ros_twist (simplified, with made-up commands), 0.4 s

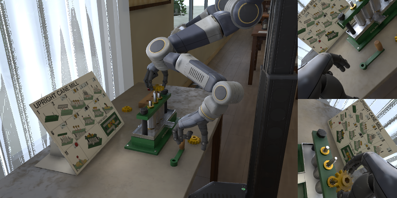R 396 36 208, 0 1 -100, 85 53 0, 46, tips 15 17 124, 24 77 125, 6 77 125, -10 43 55, -22 42 51. L 239 386 132, 1 0 -100, -91 42 0, 70, tips 15 -4 125, 24 -89 125, 6 -89 126, -10 -40 66, -22 -39 60. Base. Camera 241 1200 622, 15 -91 -37, -99 -15 -3

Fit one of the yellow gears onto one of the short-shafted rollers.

right_twist: {linear: {x: -0.012, y: 0.027, z: -0.028}, angular: {x: 0.01, y: 0.00, z: 0.04}}
right_gripper: {position: 0.031}
right_thumb: {thumb_x: 0.000, thumb_y: 0.000, thumb_z: 0.000}
right_index: {index_x: 0.000, index_y: 0.000, index_z: 0.000}
right_middle: {middle_x: 0.000, middle_y: 0.000, middle_z: 0.000}
right_ring: {ring_x: 0.000, ring_y: 0.000, ring_z: 0.000}
right_little: {little_x: 0.000, little_y: 0.000, little_z: 0.000}
left_twist: {linear: {x: 0.000, y: 0.001, z: 0.000}, angular: {x: 0.00, y: 0.00, z: 0.00}}
left_gripper: {position: 0.070}
left_thumb: {thumb_x: 0.000, thumb_y: 0.000, thumb_z: 0.000}
left_index: {index_x: 0.000, index_y: 0.000, index_z: 0.000}
left_middle: {middle_x: 0.000, middle_y: 0.000, middle_z: 0.000}
left_ring: {ring_x: 0.000, ring_y: 0.000, ring_z: 0.000}
left_little: {little_x: 0.000, little_y: 0.000, little_z: 0.000}
cmd_vel: {linear: {x: 0.000, y: 0.000}, angular: {z: 0.000}}
